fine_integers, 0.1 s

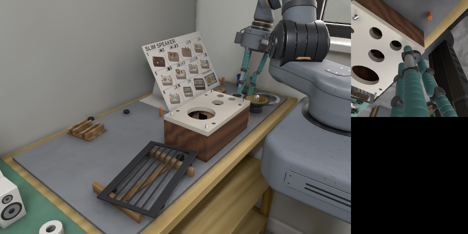R 389 -267 159, 6 24 -97, -23 -94 -25, 28. Base. Camera 20 584 524, 55 -70 -47, -79 -62 0
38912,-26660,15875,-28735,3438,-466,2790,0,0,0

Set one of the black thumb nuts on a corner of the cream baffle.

38929,-26519,15824,-28739,3447,-463,2558,1,-1,0
